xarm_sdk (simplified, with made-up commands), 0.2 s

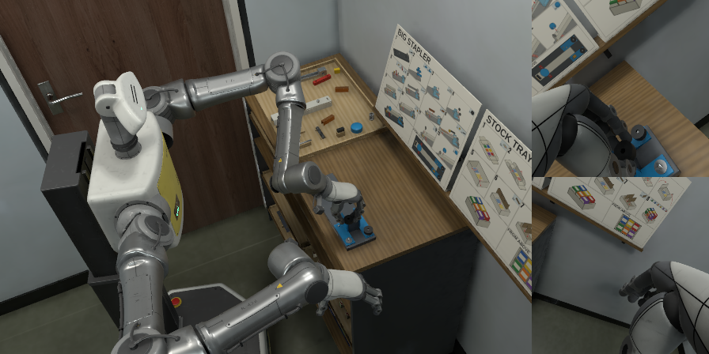R 532 -422 253, 0 0 -100, 100 -1 0, 104, tips 9 -10 133, 25 112 135, 7 113 135, -11 113 131. L 599 -58 102, 2 -1 -100, -98 -21 -1, 19, tips 15 -31 134, 26 -66 136, 7 -66 135, -11 -46 61. Base. Camera 442 -1109 1428, -3 69 -72, 99 -9 -13
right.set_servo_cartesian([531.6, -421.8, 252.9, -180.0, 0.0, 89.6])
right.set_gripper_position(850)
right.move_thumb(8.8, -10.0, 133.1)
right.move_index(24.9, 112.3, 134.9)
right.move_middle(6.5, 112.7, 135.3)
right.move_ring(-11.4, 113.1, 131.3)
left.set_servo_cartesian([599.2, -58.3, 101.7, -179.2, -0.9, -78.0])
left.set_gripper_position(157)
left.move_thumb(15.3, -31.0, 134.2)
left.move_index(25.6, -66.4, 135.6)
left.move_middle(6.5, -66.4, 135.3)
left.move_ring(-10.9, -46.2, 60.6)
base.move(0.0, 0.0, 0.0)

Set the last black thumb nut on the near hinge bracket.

right.set_servo_cartesian([532.0, -422.1, 253.2, -180.0, -0.1, 89.6])
left.set_servo_cartesian([598.6, -90.9, 81.1, -179.5, -1.4, -80.9])
left.set_gripper_position(36)
left.move_thumb(17.3, -48.8, 129.1)
left.move_index(23.6, -54.5, 131.7)
left.move_middle(6.4, -61.3, 133.2)
left.move_ring(-10.9, -46.3, 60.5)
base.move(0.0, 0.1, 0.0)
